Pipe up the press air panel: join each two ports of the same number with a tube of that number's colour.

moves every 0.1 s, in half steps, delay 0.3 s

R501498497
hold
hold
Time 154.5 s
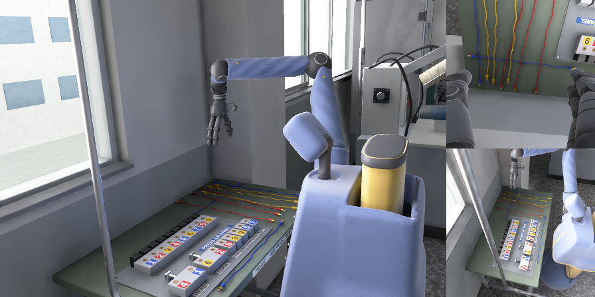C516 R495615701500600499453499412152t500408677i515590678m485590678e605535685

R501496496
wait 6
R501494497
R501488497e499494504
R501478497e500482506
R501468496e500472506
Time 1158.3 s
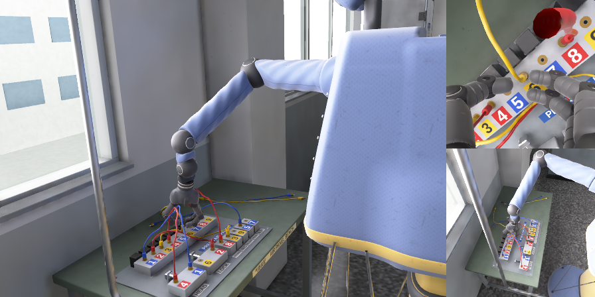C516 R452677602480595524596514523021t500478659i515521660m485520660e532537648

R501496497511504507500
hold
R501498497
hold
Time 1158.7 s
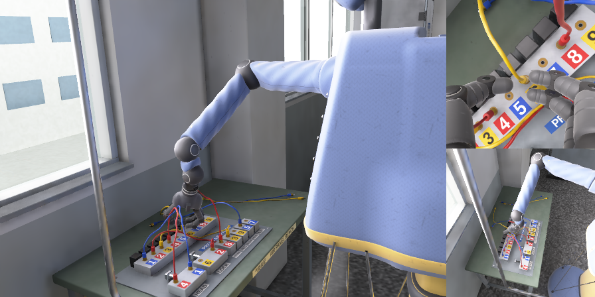C516 R452677602473589537596521520021t500478659i515521660m485520660e527538644

R503498495501500497500
R505498488506500492500
R507498481510500486500
R503498484509500489500
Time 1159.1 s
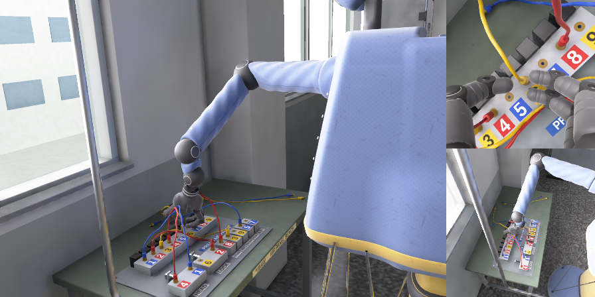C516 R452677602473588538596521520021t500478659i515521660m485520660e526538644

hold
hold
hold
hold
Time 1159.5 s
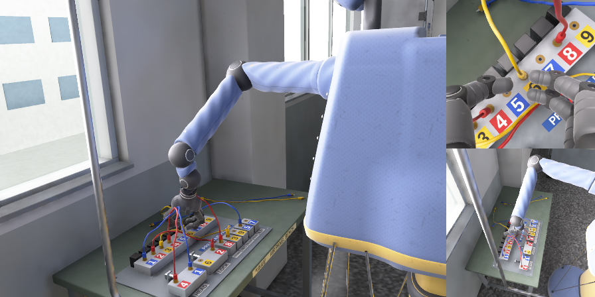C516 R453677600479588542597514521021t500478659i515521660m485520660e520538638

hold
hold
R501496496
hold
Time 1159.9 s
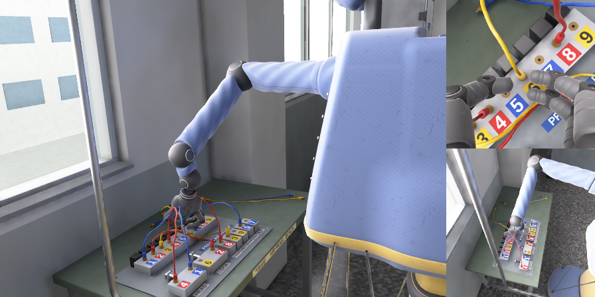C516 R453677600479588542597514521021t500478659i515521660m485520660e520538638

hold
R506494492494498495500
R513490481486496490500
R519484475478494484500
R522480470475492481500
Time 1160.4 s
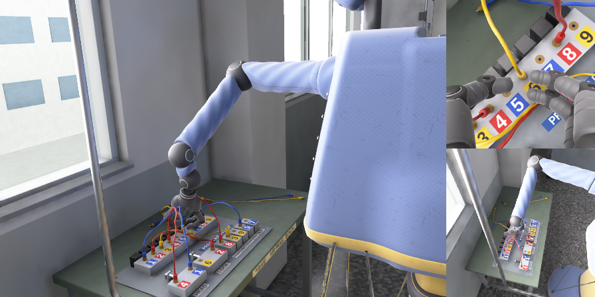C516 R453677599479589541597513521021t500478659i515521660m485520660e520538639

R524480469475492479500
R524482469474492477500
R523486472471492475500
R523486472471492473500
